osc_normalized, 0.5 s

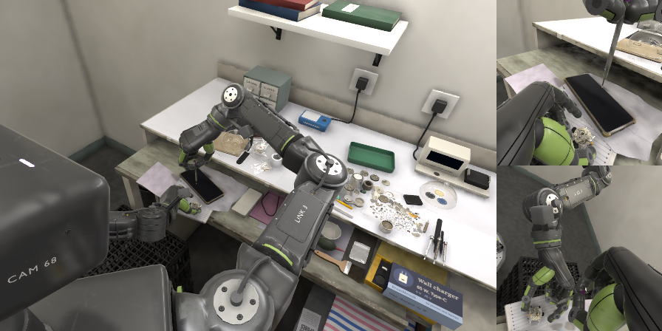R 498 -214 985, 0 11 -99, -20 97 11, 0, tips 18 38 106, 19 52 108, 7 45 63, -10 42 56, -22 42 51. L 498 -205 845, 26 -65 -72, -96 -27 -10, 28, tips 15 -17 124, 15 -76 125, 7 -44 75, -9 -40 66, -21 -39 60. Camera -110 -171 1544, 71 -23 -67, -25 -97 7

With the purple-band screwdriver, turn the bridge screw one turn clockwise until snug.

[0.042, -0.004, -0.355, 0.007, 0.004, 0.034, 1.00, 0.000, 0.000, 0.000, 0.000, 0.000, 0.000, 0.000, 0.000, 0.000, 0.000, 0.000, 0.000, 0.000, 0.000, 0.000, -0.003, 0.004, -0.060, 0.000, 0.000, 0.000, 0.42, 0.000, 0.000, 0.000, 0.000, 0.000, 0.000, 0.000, 0.000, 0.000, 0.000, 0.000, 0.000, 0.000, 0.000, 0.000]
